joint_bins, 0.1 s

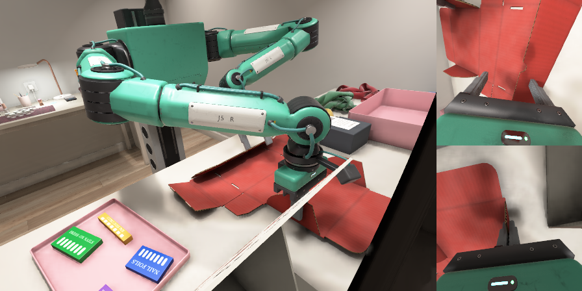R joints 86 16 -97 56 89 -80 43, 765 -122 822, 4 -1 -100, -5 -100 1, 2. L joints 94 23 -109 121 54 -79 14, 522 31 845, 49 -2 -87, -87 3 -49, 93. Torso joints 554. Base. Camera 940 -463 1184, -69 55 -46, 66 75 -9

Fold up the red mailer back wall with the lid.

135 134 124 145 125 132 138 8 129 128 129 128 129 128 128 218 126 128 128 128
